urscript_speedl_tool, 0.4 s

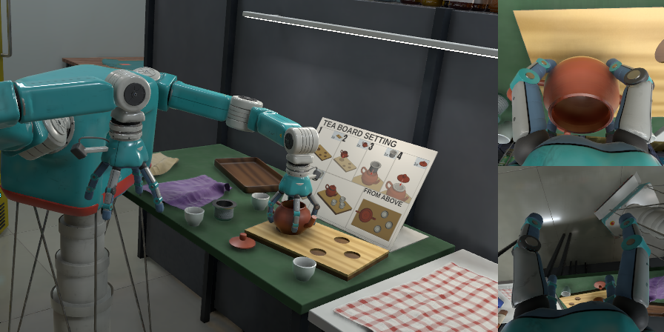R -204 421 1050, 0 100 0, 23 0 97, 126, tips 0 -73 123, 72 0 123, 0 72 123, -72 0 123. L 163 582 1415, 0 100 0, 100 0 5, 93, tips 0 54 124, 52 0 123, 0 -52 123, -53 0 123. Base. Camera 628, 3 30 95, 100 -9 0

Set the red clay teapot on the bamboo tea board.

speedl(in_tool([0.000, 0.000, 0.000, 0.00, 0.00, 0.00]), a=5) # right
rq_move(0) # right
set_thumb([0.000, 0.000, 0.000]) # right
set_index([0.000, 0.000, 0.000]) # right
set_middle([0.000, 0.000, 0.000]) # right
set_ring([0.000, 0.000, 0.000]) # right
speedl(in_tool([0.000, 0.000, 0.000, 0.00, 0.00, 0.00]), a=5) # left
rq_move(55) # left
set_thumb([0.000, 0.032, -0.002]) # left
set_index([0.040, -0.008, 0.000]) # left
set_middle([0.003, -0.040, 0.000]) # left
set_ring([-0.042, -0.005, 0.000]) # left
set_base([0.000, 0.000, 0.000])
